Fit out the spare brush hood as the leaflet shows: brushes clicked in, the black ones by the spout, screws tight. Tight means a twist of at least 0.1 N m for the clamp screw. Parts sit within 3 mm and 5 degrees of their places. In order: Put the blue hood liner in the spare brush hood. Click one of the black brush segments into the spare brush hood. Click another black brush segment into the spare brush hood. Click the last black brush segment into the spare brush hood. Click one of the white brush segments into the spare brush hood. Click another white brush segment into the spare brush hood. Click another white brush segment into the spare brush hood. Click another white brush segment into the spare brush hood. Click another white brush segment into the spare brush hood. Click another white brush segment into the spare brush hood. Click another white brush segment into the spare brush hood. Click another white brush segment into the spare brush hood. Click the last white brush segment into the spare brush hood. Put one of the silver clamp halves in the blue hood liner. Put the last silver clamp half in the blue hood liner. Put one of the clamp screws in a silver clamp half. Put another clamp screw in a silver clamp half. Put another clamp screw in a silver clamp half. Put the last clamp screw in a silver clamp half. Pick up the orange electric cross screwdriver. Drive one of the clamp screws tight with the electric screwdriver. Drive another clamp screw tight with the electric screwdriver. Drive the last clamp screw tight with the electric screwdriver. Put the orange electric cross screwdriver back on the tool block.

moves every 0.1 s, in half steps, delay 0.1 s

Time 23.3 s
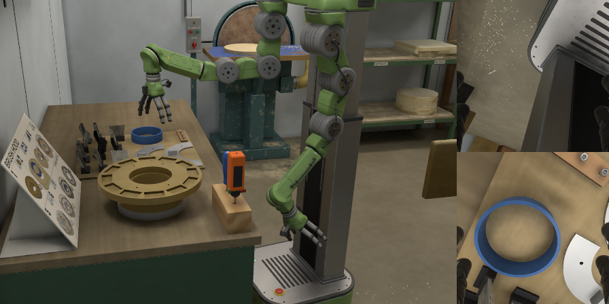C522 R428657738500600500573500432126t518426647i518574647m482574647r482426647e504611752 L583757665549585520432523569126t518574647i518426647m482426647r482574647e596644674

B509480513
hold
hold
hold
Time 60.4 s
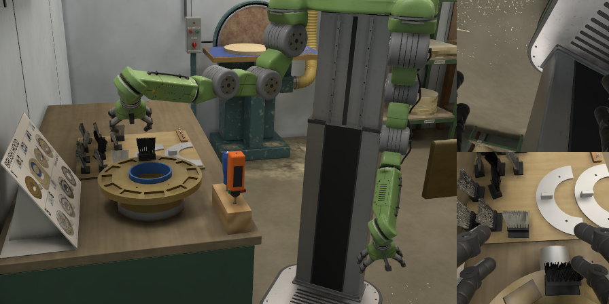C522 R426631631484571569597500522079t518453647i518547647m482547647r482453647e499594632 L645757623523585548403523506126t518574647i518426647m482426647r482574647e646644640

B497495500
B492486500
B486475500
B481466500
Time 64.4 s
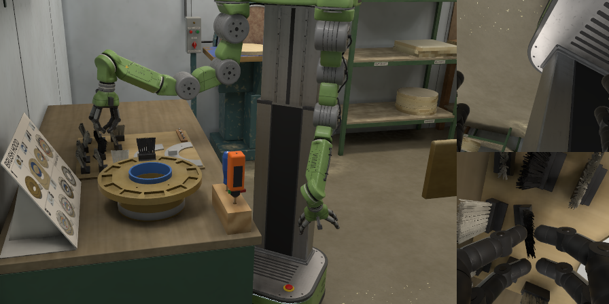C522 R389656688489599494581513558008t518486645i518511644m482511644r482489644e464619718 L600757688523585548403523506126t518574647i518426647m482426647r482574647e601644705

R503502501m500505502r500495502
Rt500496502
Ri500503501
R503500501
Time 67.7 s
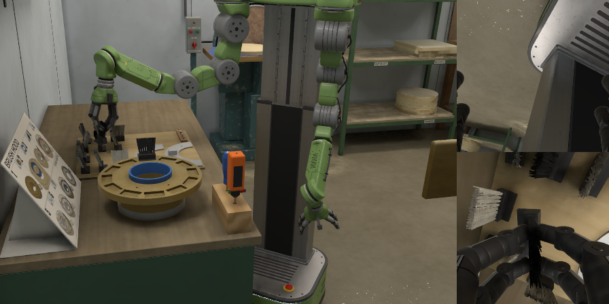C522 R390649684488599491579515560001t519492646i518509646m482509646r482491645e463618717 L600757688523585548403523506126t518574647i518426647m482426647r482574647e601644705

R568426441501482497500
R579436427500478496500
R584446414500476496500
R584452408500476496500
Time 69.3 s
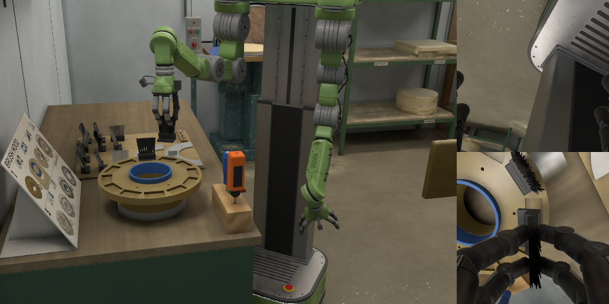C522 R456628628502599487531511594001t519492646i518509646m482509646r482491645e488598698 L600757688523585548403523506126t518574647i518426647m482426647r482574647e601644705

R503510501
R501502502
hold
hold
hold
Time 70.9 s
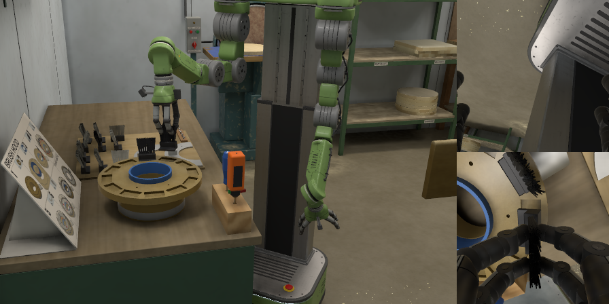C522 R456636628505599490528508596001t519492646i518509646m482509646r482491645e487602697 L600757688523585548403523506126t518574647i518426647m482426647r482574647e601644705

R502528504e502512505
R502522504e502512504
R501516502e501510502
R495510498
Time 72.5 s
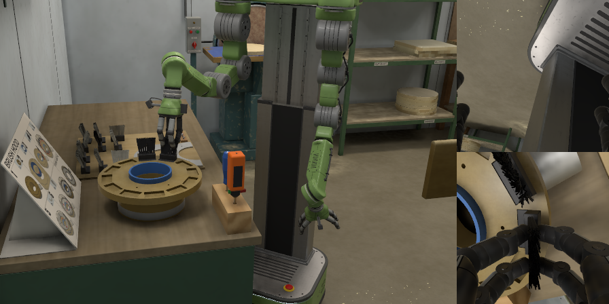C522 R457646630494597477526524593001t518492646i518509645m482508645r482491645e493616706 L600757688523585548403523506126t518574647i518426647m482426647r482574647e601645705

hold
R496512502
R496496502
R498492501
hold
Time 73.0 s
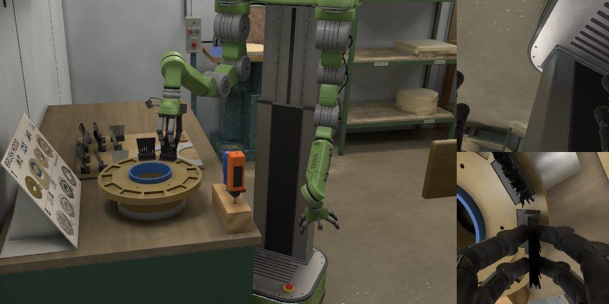C522 R457646630495598479527522594001t518492646i518509645m482509645r482491645e493616706 L600757688523585548403523506126t518574647i518426647m482426647r482574647e602645705

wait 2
R499496503t500523487i500468480m500468480r500532480
Rt500508496i500488495m500488495r500512495
Rt500499500i500500501m500500501r500499500
Rt500499500i500501500m500501500
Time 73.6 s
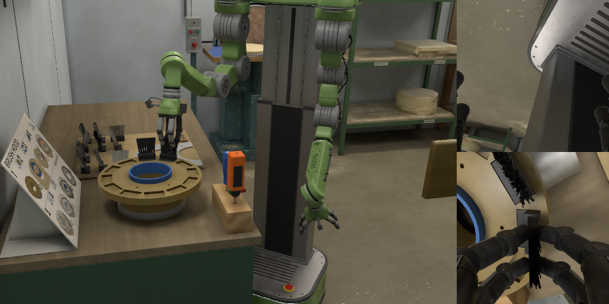C522 R457646630495598479527522594002t518491646i518510646m482509646r482491646e493615706 L600757688523585548403523506126t518574647i518426647m482426647r482574647e602645705

R498498501t500499500i500501500m500501500r500499500
R498500501t500498499i500501499m500501499r500499499
Rt500495499i500504499m500504499r500496499
Rt500495500i500505499m500505499r500495500
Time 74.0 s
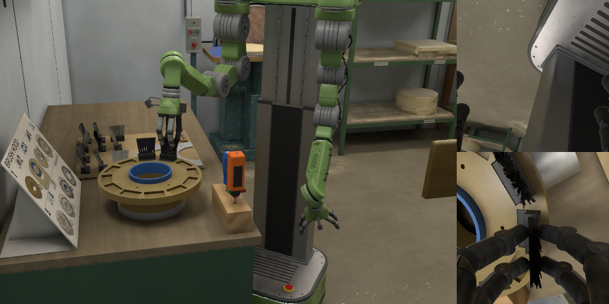C522 R456646630495598479527522594008t518489646i518512646m482512646r482489646e493615706 L600757688523585548403523506126t518574647i518426647m482426647r482574647e602645705

Rt500498501i500503500m500503500r500497501
R502494504t500494501i500507501m500507501r500493501
R502488505t500489501i500511501m500511501r500489501
R498478510500498500500t500484501i500516501m500516501r500484501
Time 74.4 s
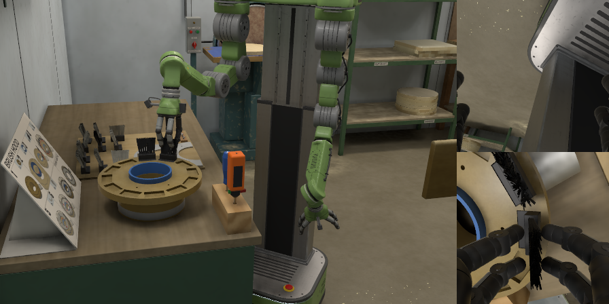C522 R456646630495598479527522594017t518484646i518517646m482516646r482484646e493615706 L600757688523585548403523506126t518574647i518426647m482426647r482574647e602645705

R489470514501498502500t500482500i500518500m500518500r500481500
R470462522501496506500t500482500i500518500m500518500r500481500
R450460531501492508500m500513500
R429468543503490512500
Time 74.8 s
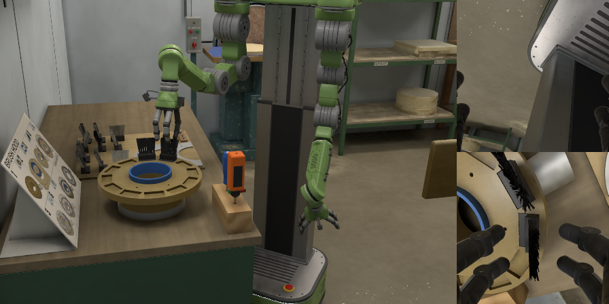C522 R453640633493598479525522594056t518463647i518535647m482535647r482465647e492612706 L600757688523585548403523506126t518574647i518426647m482426647r482574647e602645705

R409478552505488515500e475494507
R400490560506486517500
R397500568506486519500
R398508576506486519500
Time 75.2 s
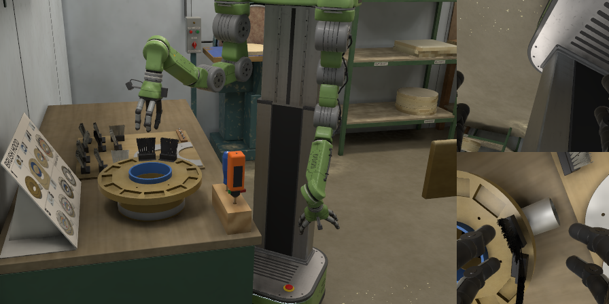C522 R435635643486597481514521597069t518457647i518542647m482542647r482457647e487610708 L600757688523585548403523506126t518574647i518426647m482426647r482574647e602645706

R403512581506486519500
R406514584507486521500 Le498492490
R412518588507486521500
R416520590506486519500
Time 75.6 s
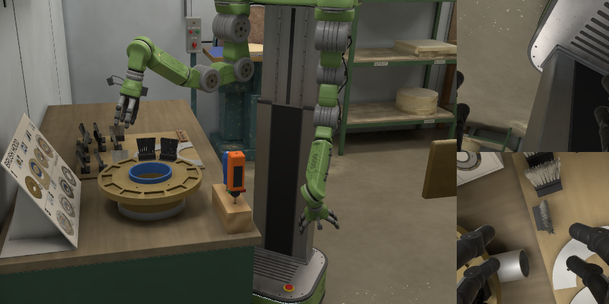C522 R413637659475595483500518598070t518457647i518543647m482542647r482457647e483611714 L600757688523585548403523506126t518574647i518426647m482426647r482574647e602645705

R417524594508486518500
R421526597509486520500
R425530597509486520500
R429534595508488518500
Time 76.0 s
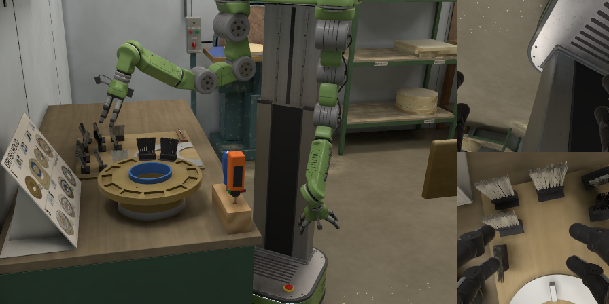C522 R395642679464592485488512599070t518457647i518543647m482542647r482457647e480615721 L600757688523585548403523506126t518574647i518426647m482426647r482574647e601644705

R433540591510488517500
R443542578509490516500
R455536562507492515500
R469528544504496509500
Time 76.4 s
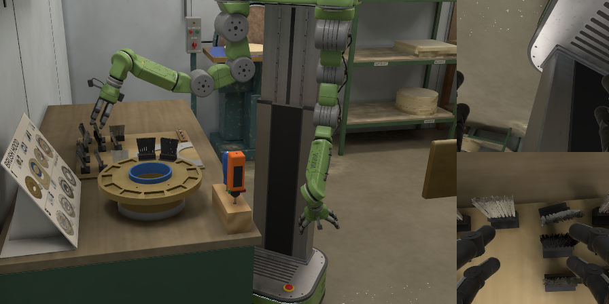C522 R380650698456589487478503597070t518457647i518543647m482542647r482457647e478619726 L600757688523585548403523506126t518574647i518426647m482426647r482574647e601644705

R484520527502498505500
R494510511
hold
R502500499501500502500
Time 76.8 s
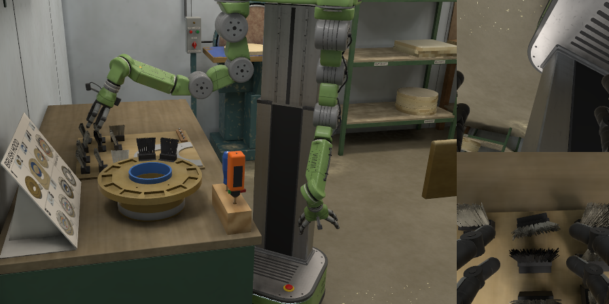C522 R375655705452587487475500597070t518457647i518543647m482542647r482457647e477621728 L600757688523585548403523506126t518574647i518426647m482426647r482574647e601644705

hold
hold
R500512500
R496530502
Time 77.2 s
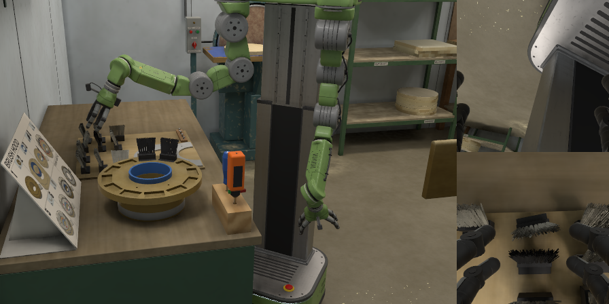C522 R375655704452587488475500597070t518457647i518543647m482542647r482457647e478622728 L600757688523585548403523506126t518574647i518426647m482426647r482574647e601644705

R494538501
R493536499
R497524499
hold
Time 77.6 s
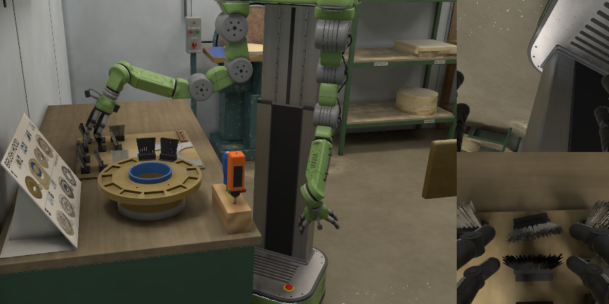C522 R373663704452587488475500597070t518457647i518543647m482542647r482457647e477624728 L600757688523585548403523506126t518574647i518426647m482426647r482574647e601644705

hold
hold
R503498501500498500500
hold
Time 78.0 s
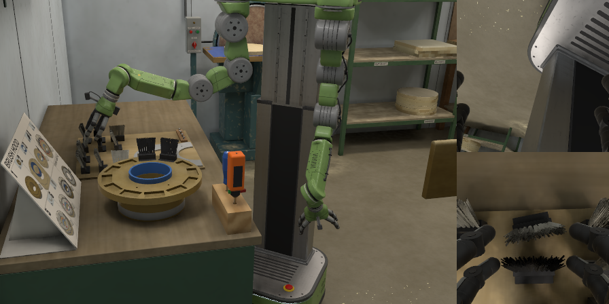C522 R373664704452587488475500597070t518457647i518543647m482542647r482457647e478624728 L600757688523585548403523506126t518574647i518426647m482426647r482574647e601644705

Rt500504500i500496500m500496500r500504500
Rt500509500i500491500m500491500r500509500
Rt500512500i500488500m500488500r500512500
Rt500503499i500495499m500495499r500505499
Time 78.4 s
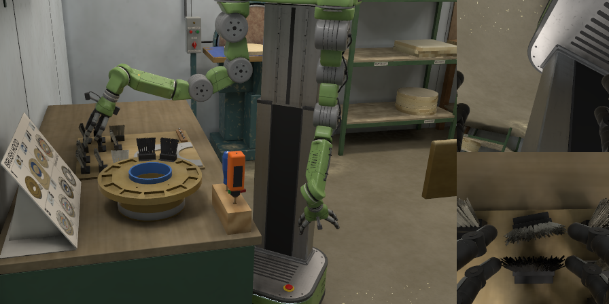C522 R373664704452587487474500597063t518460647i518540647m482539647r482460647e477624728 L600757688523585548403523506126t518574647i518426647m482426647r482574647e601644705

Rt500508498i500487497m500486497r500514497
Rt500514496i500478494m500475494r500525494
Rt500519495i500473492m500469491r500531491
Rt500512497i500482495m500471492r500529492
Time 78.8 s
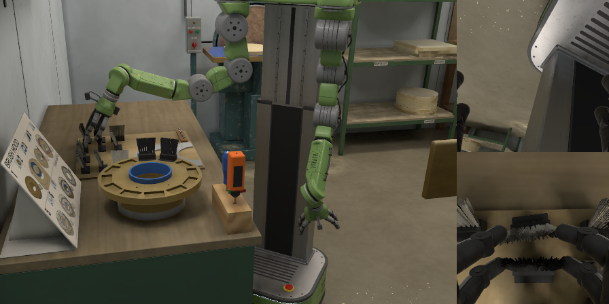C522 R373664704452587487474500597037t518472645i518525644m482535646r482464646e477624728 L600757688523585548403523506126t518574647i518426647m482426647r482574647e601644705

Rt500500501i500499500m500478495r500522495
Rt500491503i500512504m500485497r500516497
Rt500488503i500517505m500489498r500511498
Rt500490503i500517505m500494501r500506501
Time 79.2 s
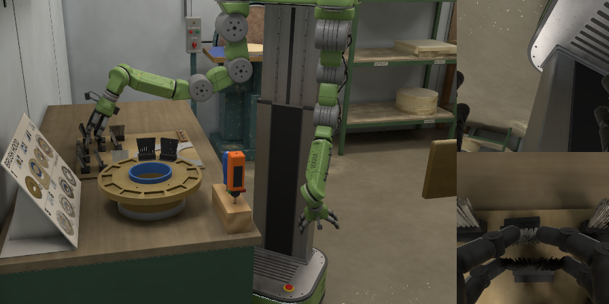C522 R373664704452587487474500597018t518480644i518513642m482535646r482465646e477624728 L600757688523585548403523506126t518574647i518426647m482426647r482574647e601644705

R502496499m500493501r500507501
R503488501t500498501i500506502m500491500r500509500
R503476501m500490499r500510499
R501456502m500489498r500511498
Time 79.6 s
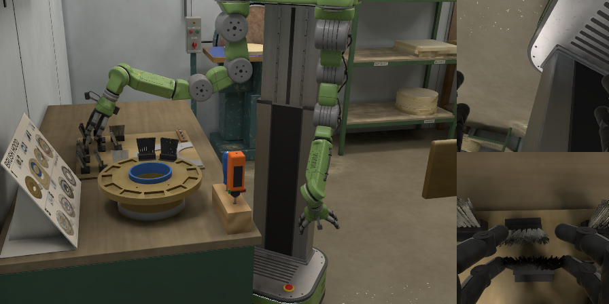C522 R373663704452587487474500597044t518470647i518529646m482536648r482464648e477624728 L600757688523585548403523506126t518574647i518426647m482426647r482574647e601644705

R502436499m500487498r500513498
R507418492500504500500m500486498r500514498
R514408478500508500500m500485498r500515498
R526408460500516500500m500484497r500516497
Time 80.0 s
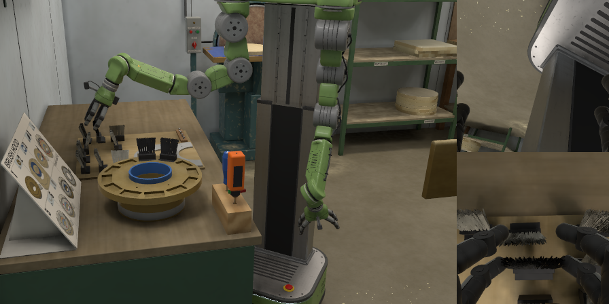C522 R374651704452587488475500597044t518470647i518530647m482536648r482464647e476620728 L600757688523585548403523506126t518574647i518426647m482426647r482574647e601644705

R537414440501524497500m500483497r500517497
R548424417501532497500m500482496r500518497
R556434400502536499500m500481496r500519496
R565446390502540499500m500480496
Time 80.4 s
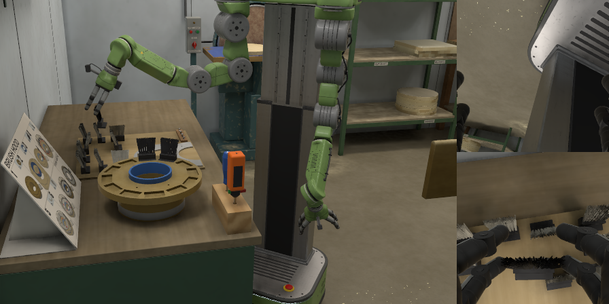C522 R380633692451587496491500600044t518470647i518530647m482536648r482465648e475613721 L600757688523585548403523506126t518574647i518426647m482426647r482574647e601644705

R567452385501544502500m500480495r500520495
R569458384502544504500m500479495r500521495
R569462384501544506500m500478495r500522495
R570468383501544508500m500477494r500523494
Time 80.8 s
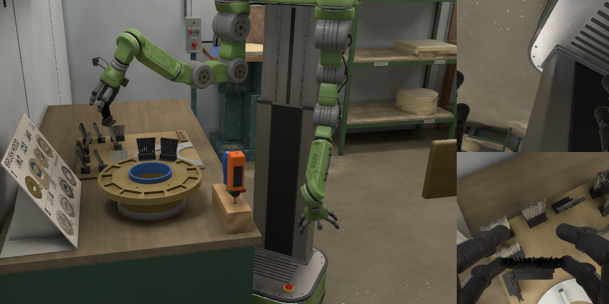C522 R394623668450586513522499597044t518470647i518530647m482535647r482465647e476605706 L600757688523585548403523506126t518574647i518426647m482426647r482574647e601644705

R570472383500544511500m500476494r500524494
R569478384501542513500m500475493r500525493
R566488387501540513500m500474493r500526493
R562504398499536513500m500473493r500527493
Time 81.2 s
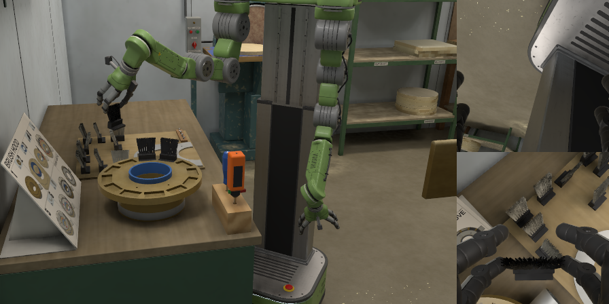C522 R408618644451582530553500585044t518470647i518530647m482535647r482465647e477593686 L600757688523585548403523506126t518574647i518426647m482426647r482574647e601644705

R552516415499530513500m500473492
R537528440498520510500m500472492r500528492
R524530461499512507500m500471492r500529492
R512528482499506503500m500470491r500530491
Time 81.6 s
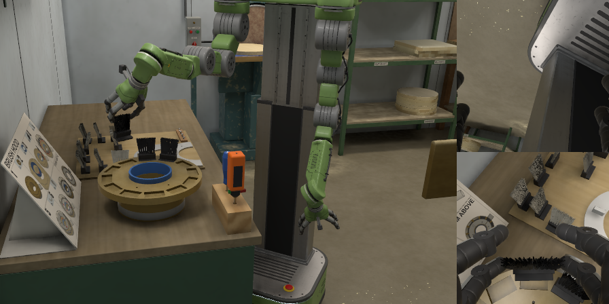C522 R419621625452577542571505571044t518470647i518530647m482535647r482465647e480585669 L600757688523585548403523506126t518574647i518426647m482426647r482574647e601644705

R503518497r500531491
R499510503m500469490r500532490
Rm500468490
Rm500467489r500533489
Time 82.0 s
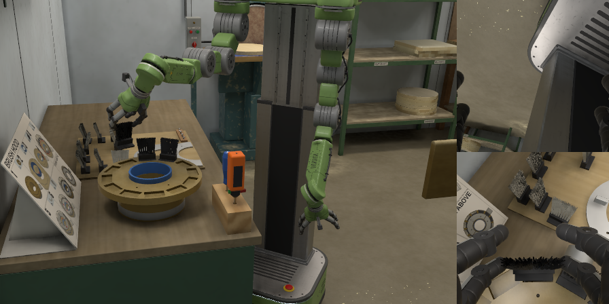C522 R421625622452576544573506569044t518470647i518530647m482535647r482465647e480586666 L600757688523585548403523506126t518574647i518426647m482426647r482574647e601644705

Rm500466489r500534489
R501502502r500535489
R501516502497498499500m500465488r500536488
R502530504m500464488
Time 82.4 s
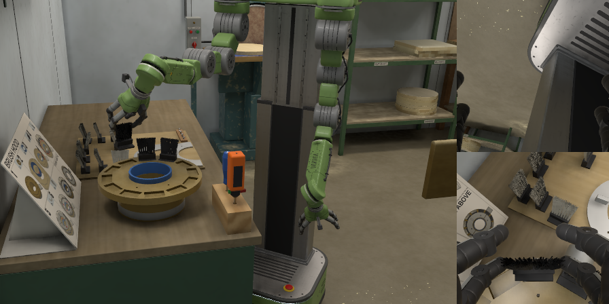C522 R421626622452576543572507569044t518470647i518530647m482535647r482465647e480587666 L600757688523585548403523506126t518574647i518426647m482426647r482574647e601644705

R502538504498498501500m500463487r500537487
R503536501r500538487
R501532502m500462486r500538486
R502526504m500461486r500539486
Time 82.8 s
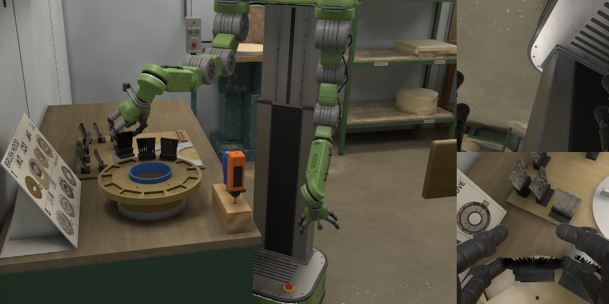C522 R421634622452577542572507569044t518470647i518530647m482535647r482465647e480593667 L600757688523585548403523506126t518574647i518426647m482426647r482574647e601644705

R502520504r500540485
R503516503m500460485
R510510502r500541485
R511506504499500498500m500459485
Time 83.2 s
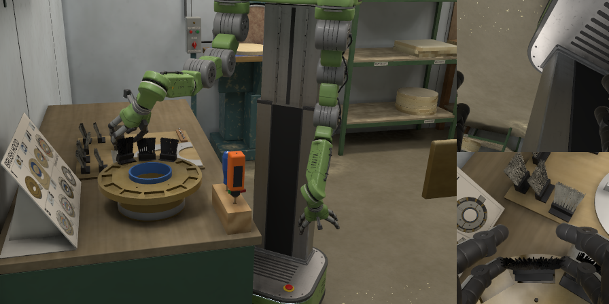C522 R421638622452577542572507569044t518470647i518530647m482535647r482465647e481596668 L600757688523585548403523506126t518574647i518426647m482426647r482574647e601644705

R502506504498500490500
R491506504498500486500
R489508505498500486500
R489506505499500487500
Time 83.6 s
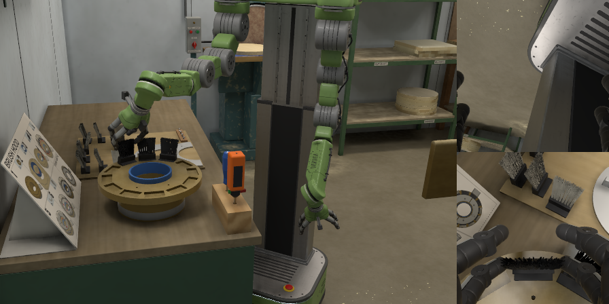C522 R421640622457580541572503569044t518470647i518530647m482535647r482465647e479595668 L600757688523585548403523506126t518574647i518426647m482426647r482574647e601644705

hold
R499502503499500498500
hold
hold
R501500502t500495500i500505500m500463487r500537487
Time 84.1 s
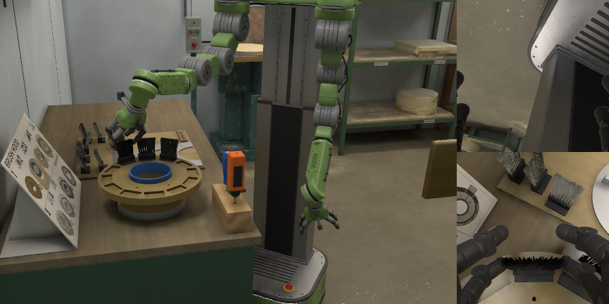C522 R420641623461583540572501569044t518470647i518530647m482535647r482465647e477594667 L600757688523585548403523506126t518574647i518426647m482426647r482574647e601644705

R501498502t500489500i500511500m500469489r500532489
R500498500500500500500t500485500i500515500m500475492r500526492
R497498497i500512500m500477493r500524493
Rm500478494r500521494
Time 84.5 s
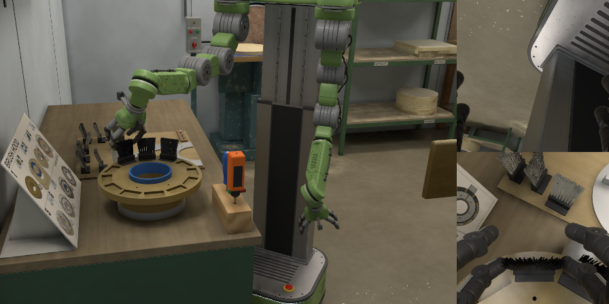C522 R420640622461583540572500569067t518458647i518541647m482536646r482466647e477593667 L600757688523585548403523506126t518574647i518426647m482426647r482574647e601644705

Rm500479495r500519495
Rt500499500m500480495r500516495
Rm500482496r500514496
Rm500484497r500512497
Rm500486498r500510497
Rm500488498r500508498
Rm500490499r500506498
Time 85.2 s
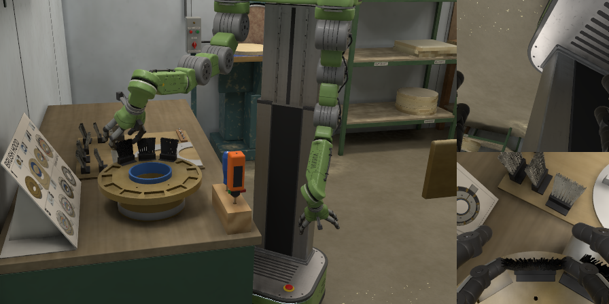C522 R419640622461583541572500569075t518454647i518545647m482536646r482465646e476593667 L600757688523585548403523506126t518574647i518426647m482426647r482574647e601644705

Rm500492499r500505499
Rm500494500r500503500
Rm500496500r500501500
Rt500499500i500502500m500498500r500498500
Rt500498500m500501501r500496500
Ri500502500m500503501r500494501
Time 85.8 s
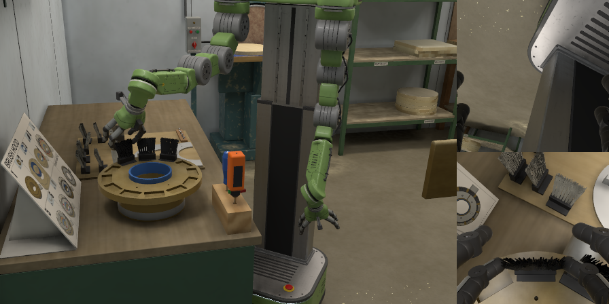C522 R419640622461583541572500569076t518454647i518546647m482537646r482462646e476593667 L600757688523585548403523506126t518574647i518426647m482426647r482574647e601644705

Rm500505501r500493501
Rm500508500r500493500
Rm500508500r500494500
Rm500508500
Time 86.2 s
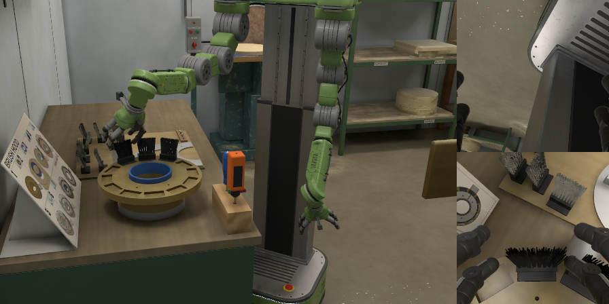C522 R419640622461583540572501569079t518452647i518547647m482541647r482455647e476593667 L600757688523585548403523506126t518574647i518426647m482426647r482574647e601644705

Rm500509500
Rm500510499
Rm500511499
Rm500512499
Rm500512499
Rm500513499
R504492505m500514499
R506474504m500515499
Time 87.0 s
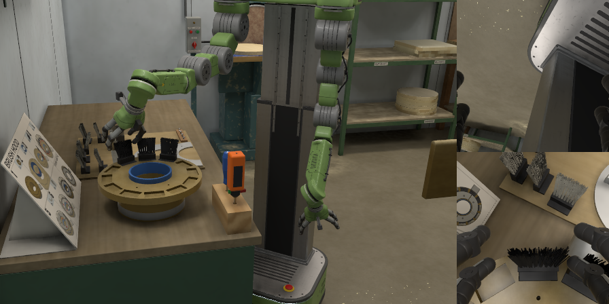C522 R419640621461583540572501569079t518452647i518547647m482543647r482452647e476593667 L600757688523585548403523506126t518574647i518426647m482426647r482574647e601644705

R511460510499500498500
R523466531496500495500m500514499
R531480550495500494500m500503500
R533496555494502492500m500493501
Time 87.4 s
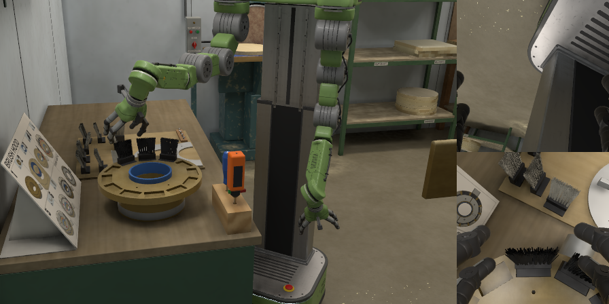C522 R421634624462584539572501569079t518452647i518547647m482556646r482452647e478592669 L600757688523585548403523506126t518574647i518426647m482426647r482574647e601644705

R527504545495502494500m500491501
R513504525498502496500m500492500
Rm500496500
R501500502
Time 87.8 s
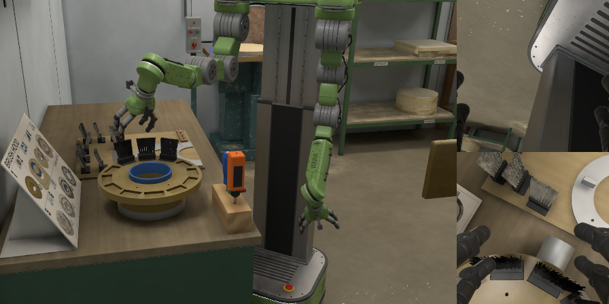C522 R427634632465587535573501569079t518452647i518547647m482550647r482452647e481596678 L600757688523585548403523506126t518574647i518426647m482426647r482574647e601644705

hold
hold
hold
hold
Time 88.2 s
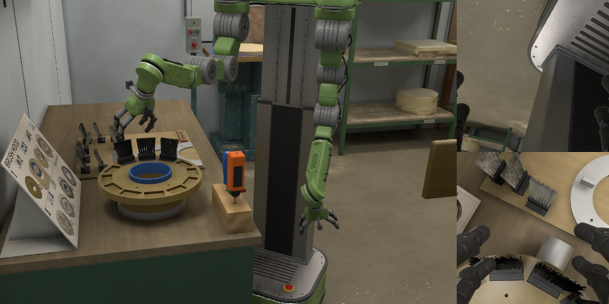C522 R426635632466587536573501568079t518452647i518547647m482548647r482452647e481595678 L600757688523585548403523506126t518574647i518426647m482426647r482574647e601644705

hold
R501500502
hold
hold
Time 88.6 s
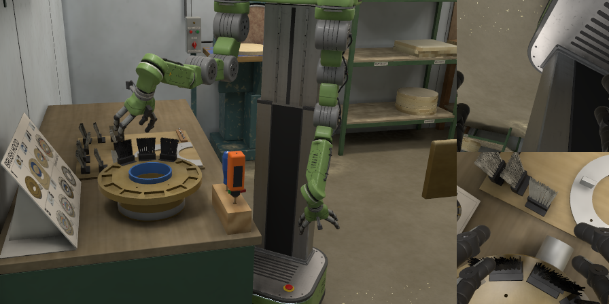C522 R427635632466587536573501568079t518452647i518547647m482548647r482452647e481595678 L600757688523585548403523506126t518574647i518426647m482426647r482574647e601644705

hold
R502504504
R503512503e500502500 Le499502498
R503518501e502506499
R504520498e502508499
